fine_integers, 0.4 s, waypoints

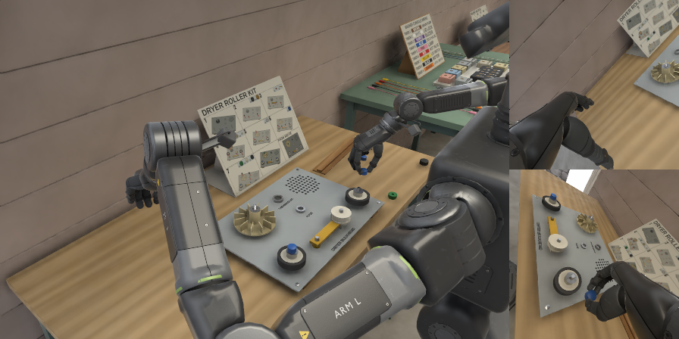R 360 -298 114, 1 0 -100, 70 72 1, 14, tips 15 32 124, 23 60 125, 6 61 125, -10 42 56, -22 42 51. L 437 379 305, 0 0 -100, -97 25 0, 96, tips 15 12 123, 21 -106 124, 4 -106 125, -13 -107 122, -28 -104 102. Base. Camera -80 734 774, 55 -65 -52, -76 -65 -1
36044,-29803,11449,11808,29062,66,1413,1469,3162,12392,2345,6040,12541,626,6111,12471,-1043,4239,5585,-2187,4166,5062,43701,37892,30504,19250,-24789,28,9600,1507,1200,12308,2108,-10566,12423,400,-10619,12530,-1252,-10691,12154,-2812,-10437,10222,0,0,0

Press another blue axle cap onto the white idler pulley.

34265,-18250,11418,6317,30774,128,7,1604,4746,11899,2245,5139,12241,626,5411,12271,-1065,4264,5554,-2146,4163,5060,43741,37886,30492,19246,-24790,17,9600,1507,1200,12308,2108,-10565,12424,400,-10618,12530,-1252,-10691,12154,-2812,-10437,10222,19,-15,-3
